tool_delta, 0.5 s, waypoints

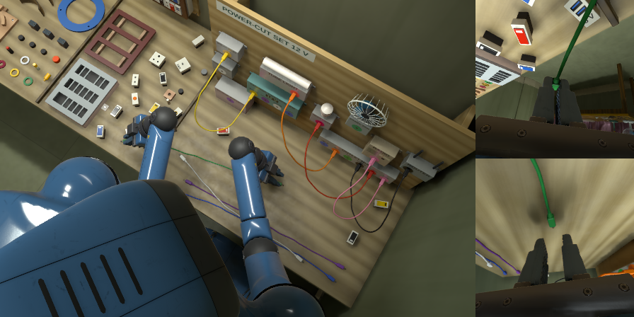R 117 1470 349, 53 82 -21, 37 0 93, 24. L -369 1405 466, -64 76 -3, 4 0 -100, 10. Base. Camera 1530, -1 96 27, 100 1 0

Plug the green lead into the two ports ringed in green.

R523500534502500503500 L500500500500500500490 B500500500
